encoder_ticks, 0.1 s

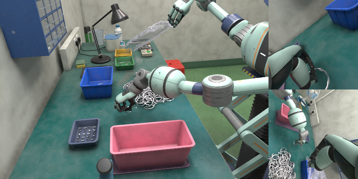R joints 142 62 -95 123 -81 79 -172, 437 -231 406, 33 -30 -89, 68 74 1, 0, tips 17 38 125, 20 51 126, 4 47 126, -13 47 122. L joints 83 -2 -92 51 53 -63 62, 712 -61 38, 1 0 -100, -100 1 -1, 0, tips 18 -39 106, 19 -53 107, 6 -45 63, -10 -43 56. Torso joints 280. Camera 712 765 629, -6 -87 -49, -100 9 -4
3659,2752,962,3442,1131,2944,93,0,17,38,125,20,51,126,4,47,126,-13,47,122,2993,2027,996,2627,2645,1334,2758,0,18,-39,106,19,-53,107,6,-45,63,-10,-43,56,280

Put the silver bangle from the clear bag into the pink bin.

3659,2753,961,3445,1130,2943,94,0,17,58,117,20,39,121,4,42,122,-13,47,121,3034,2063,1022,2689,2667,1283,2750,0,18,-44,103,20,-48,105,6,-44,64,-10,-43,56,281
